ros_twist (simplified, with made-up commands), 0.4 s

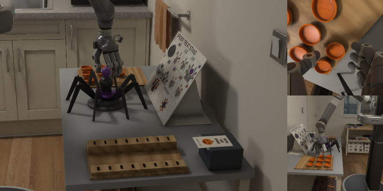R 544 250 64, 0 0 -100, 52 -86 0, 78, tips 0 -51 176, 30 48 178, 0 50 178, -30 49 178. Base. Camera 263 -1825 781, 20 91 -37, 98 -21 3

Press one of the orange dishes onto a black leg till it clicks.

twist: {linear: {x: 0.003, y: -0.001, z: -0.058}, angular: {x: 0.00, y: 0.00, z: 0.00}}
gripper: {position: 0.062}
thumb: {thumb_x: 0.000, thumb_y: 0.015, thumb_z: 0.000}
index: {index_x: 0.000, index_y: -0.016, index_z: 0.000}
middle: {middle_x: 0.000, middle_y: -0.016, middle_z: 0.000}
ring: {ring_x: 0.000, ring_y: -0.016, ring_z: 0.000}
cmd_vel: {linear: {x: 0.000, y: 0.000}, angular: {z: 0.000}}
